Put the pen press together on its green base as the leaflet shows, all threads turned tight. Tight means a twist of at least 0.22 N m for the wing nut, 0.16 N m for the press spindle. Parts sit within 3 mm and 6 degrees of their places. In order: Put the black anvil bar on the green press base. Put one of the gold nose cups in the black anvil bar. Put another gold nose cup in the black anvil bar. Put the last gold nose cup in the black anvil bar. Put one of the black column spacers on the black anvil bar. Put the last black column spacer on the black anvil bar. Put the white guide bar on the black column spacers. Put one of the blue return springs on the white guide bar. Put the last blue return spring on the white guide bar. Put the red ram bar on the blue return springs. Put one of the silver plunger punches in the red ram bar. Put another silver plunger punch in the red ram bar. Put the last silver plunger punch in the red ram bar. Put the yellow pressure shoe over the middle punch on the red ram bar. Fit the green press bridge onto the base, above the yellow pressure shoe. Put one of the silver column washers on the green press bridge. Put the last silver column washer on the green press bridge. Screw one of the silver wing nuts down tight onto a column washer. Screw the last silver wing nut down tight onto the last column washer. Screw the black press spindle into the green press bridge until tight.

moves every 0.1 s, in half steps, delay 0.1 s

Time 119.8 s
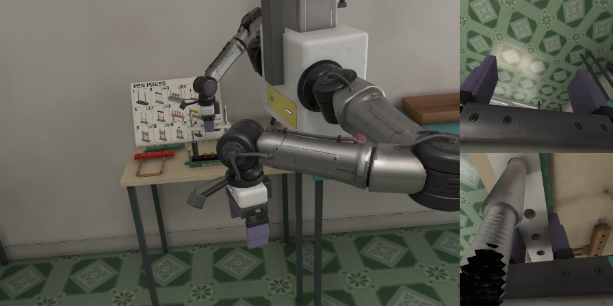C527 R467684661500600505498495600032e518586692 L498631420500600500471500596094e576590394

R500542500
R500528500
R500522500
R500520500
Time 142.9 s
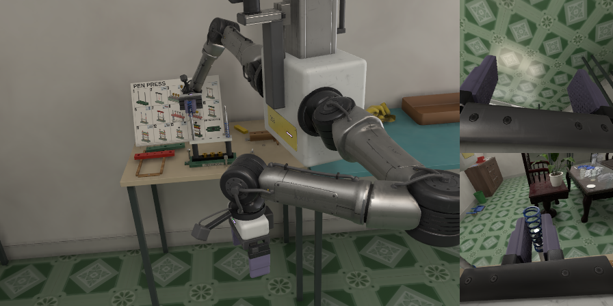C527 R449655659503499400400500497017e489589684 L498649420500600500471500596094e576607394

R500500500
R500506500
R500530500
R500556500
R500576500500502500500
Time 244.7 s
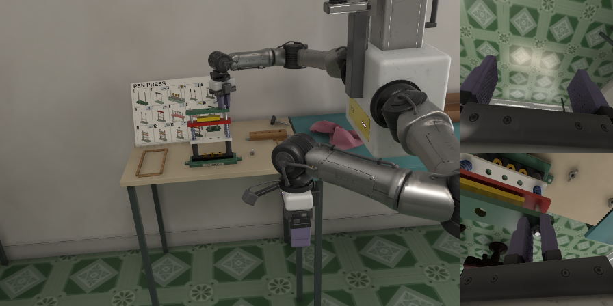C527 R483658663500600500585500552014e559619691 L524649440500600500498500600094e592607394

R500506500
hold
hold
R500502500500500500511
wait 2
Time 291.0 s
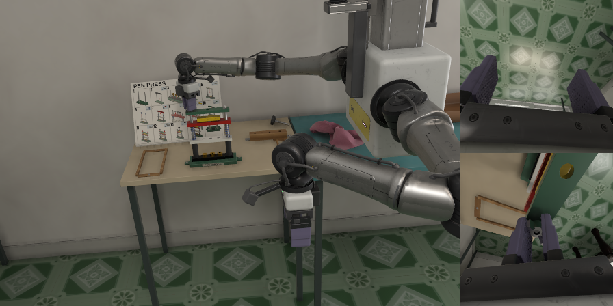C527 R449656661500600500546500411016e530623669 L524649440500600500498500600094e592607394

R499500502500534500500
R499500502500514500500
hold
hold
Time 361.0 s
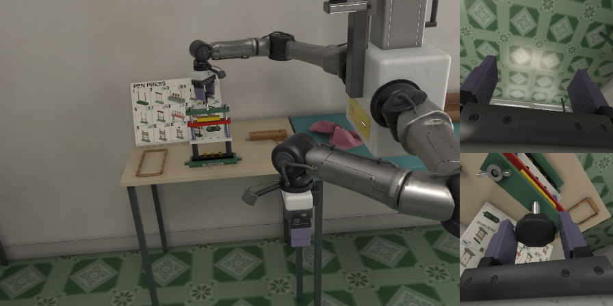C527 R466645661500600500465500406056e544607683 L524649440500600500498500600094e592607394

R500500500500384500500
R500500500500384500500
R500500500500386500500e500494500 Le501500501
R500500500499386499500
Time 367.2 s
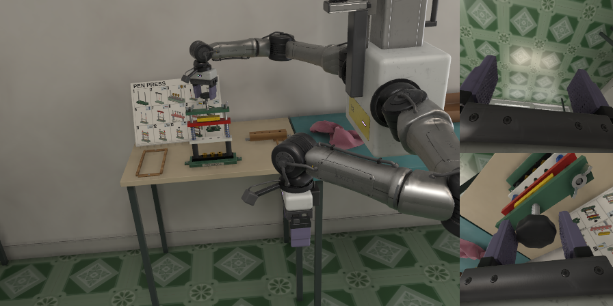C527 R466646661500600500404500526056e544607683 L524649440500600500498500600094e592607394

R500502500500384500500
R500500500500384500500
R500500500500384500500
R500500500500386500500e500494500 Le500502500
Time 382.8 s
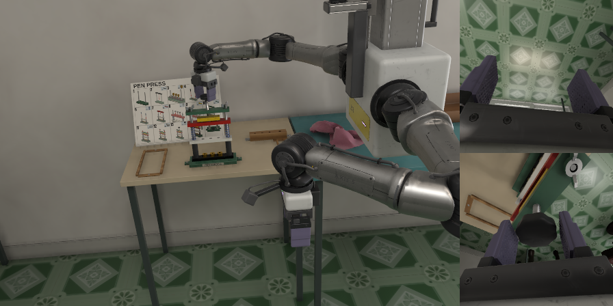C527 R466647661500600500585500448056e544608683 L524649440500600500498500600094e592607394

R500500500500386500500
R500500500500386500500
R500500500500384500500
R500500500500384500500
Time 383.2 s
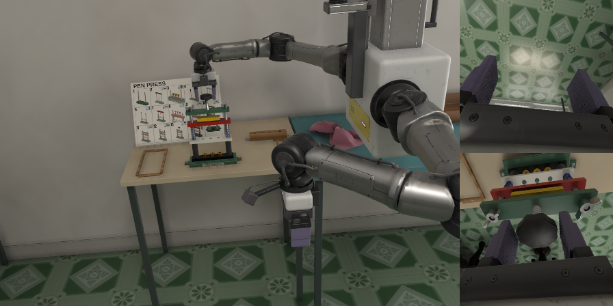C527 R466647661500600500598500519056e545608683 L524649440500600500498500600094e592607394

R500500500501386499500
R500500500501386499500e497496500
R500500500498384499500
R500500500499392499492
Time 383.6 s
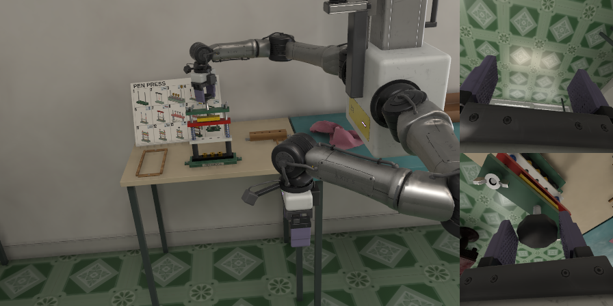C527 R466647661500600500542500591056e544607683 L524649440500600500498500600094e592607394

R501500501500432500500
R500500500500474500500
hold
R500500500500500500492
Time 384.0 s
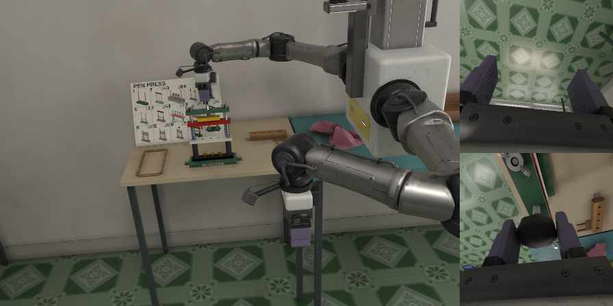C527 R466647661500600500512500599048e544608683 L524649440500600500498500600094e592607394

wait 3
R500500500500500500492
hold
hold
R500500500500550500500
R500500500500600500500
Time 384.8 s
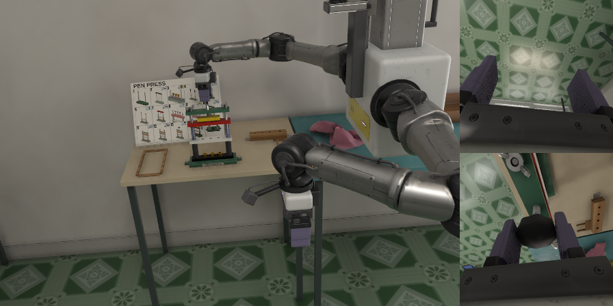C527 R466647661500600500525500597046e544608683 L524649440500600500498500600094e592607394

R499500499500620500500e499496501
R498500499500620500500
R498500499500622500500
R498500499500622500500
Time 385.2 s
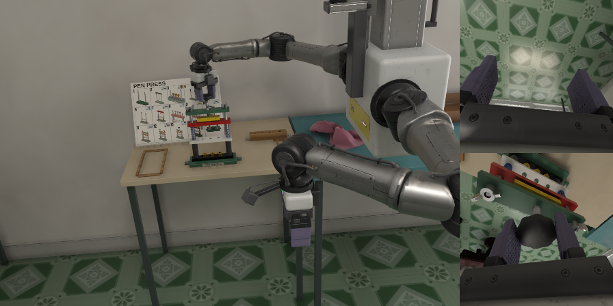C527 R466647661500600500591500542046e545608683 L524649440500600500498500600094e592607394

R498500499500622500500
R498500499500622500500e499496502
R498500499500622500500
R498500499500622500500
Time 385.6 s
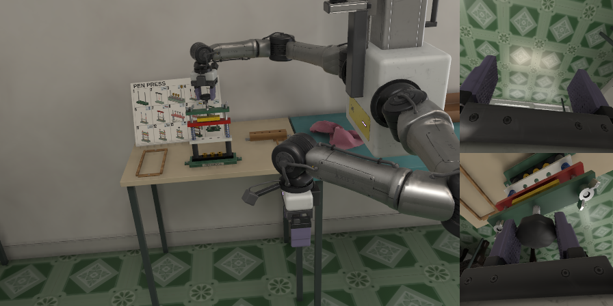C527 R466647661500600500590500456046e545607683 L524649440500600500498500600094e592607394

R497500497501622498500
R497500497500622500500
R496500499500622500500
R496500499500622500500e499496502
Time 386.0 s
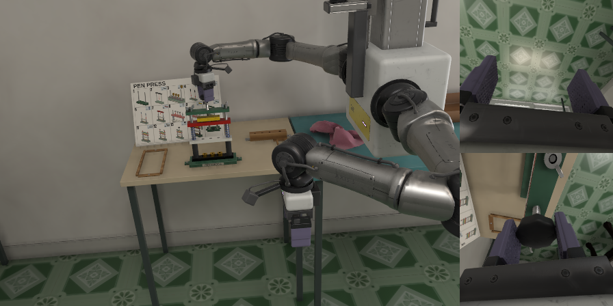C527 R466647661500600500521500402046e544608683 L524649440500600500498500600094e592607394

R496500499502622501500
R497500500502622501500
R497500500502622501500
R497500500501614501500
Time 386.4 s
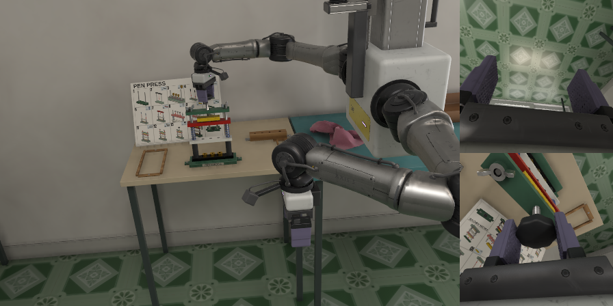C527 R466647661500600500437500422046e545608683 L524649440500600500498500600094e592607394

R497500500500572500500
R497500500500526500500
hold
hold
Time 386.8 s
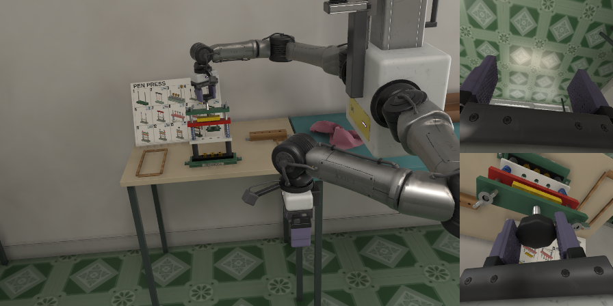C527 R466647661500600500416500446046e545608683 L524649440500600500498500600094e592607394

R497500500500522500500
R497500500500544500500
R497500500500552500500
R497500500500550500500e497494500
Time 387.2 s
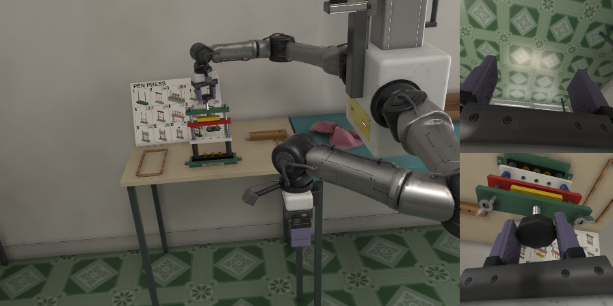C527 R466648661500600500405500468046e545609683 L524649440500600500498500600094e592607394

R497500500500544500500
R499500502501540498500
R499500502501538498500
R499500501500536500500
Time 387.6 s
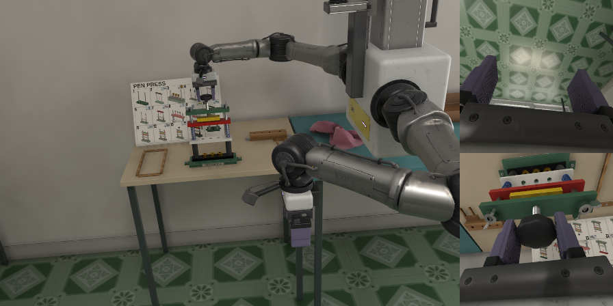C527 R466648661500600500400500497046e545608683 L524649440500600500498500600094e592607394

R497500500500532500500
R497498500500530500500
R497498500502528501500
R497498500502524501500
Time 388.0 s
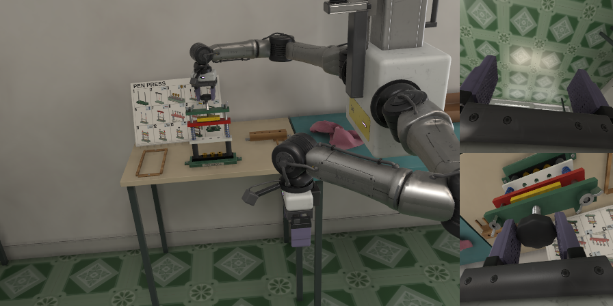C527 R466648661500600500401500515047e544608683 L524649440500600500498500600094e592607394

R498498499500516500500
hold
hold
R497500500500502500516
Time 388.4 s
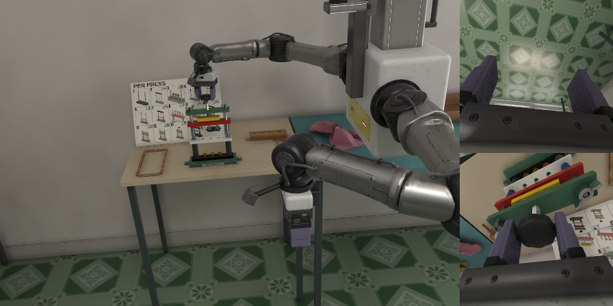C527 R466648661500600500403500523046e544608683 L524649440500600500498500600094e592607394

hold
hold
hold
hold
hold
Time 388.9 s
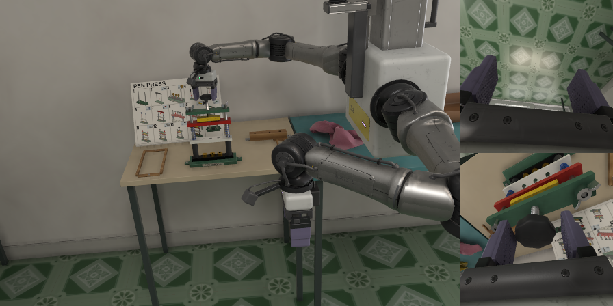C527 R466647661500600500403500523062e544608683 L524649440500600500498500600094e592607394

R501494499
R500464500
R500430500
R499408501
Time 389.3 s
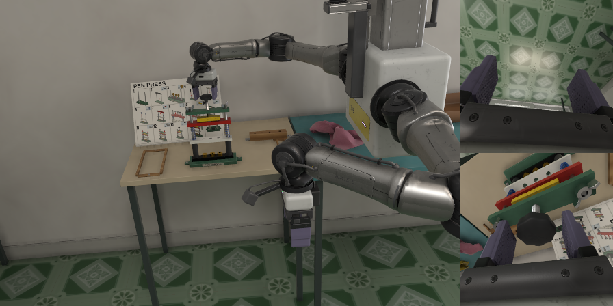C527 R466643661500600500403500524062e544606683 L524649440500600500498500600094e592607394

R500404500
R500420500
R500444500
R500472500
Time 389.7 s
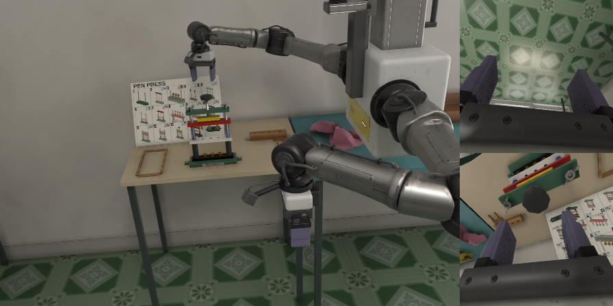C527 R466625661500600500403500523062e542600681 L524649440500600500498500600094e592607394

hold
hold
hold
hold
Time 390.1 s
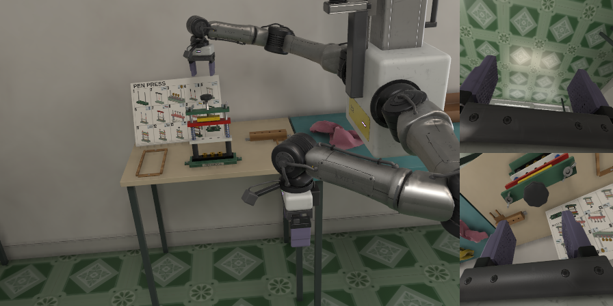C527 R466622661500600500403500523062e542600681 L524649440500600500498500600094e592607394

hold
hold
hold
hold
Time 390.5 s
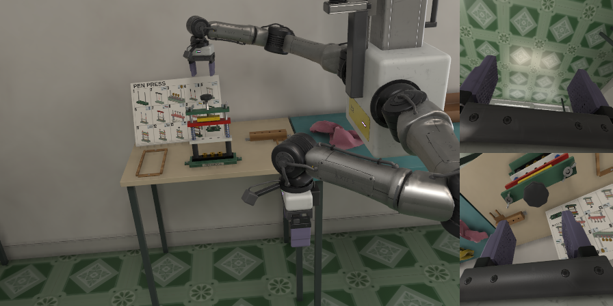C527 R466623661500600500403500523062e542600681 L524649440500600500498500600094e592607394

hold
hold
hold
hold
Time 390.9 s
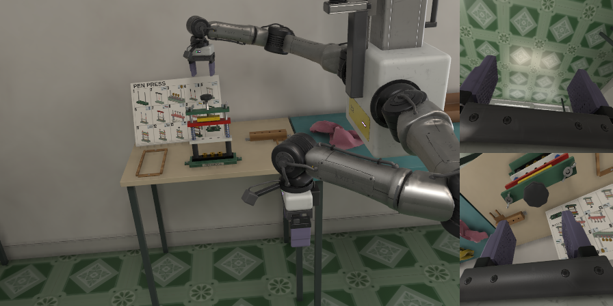C527 R466623661500600500403500523062e542600681 L524649440500600500498500600094e592607394

done
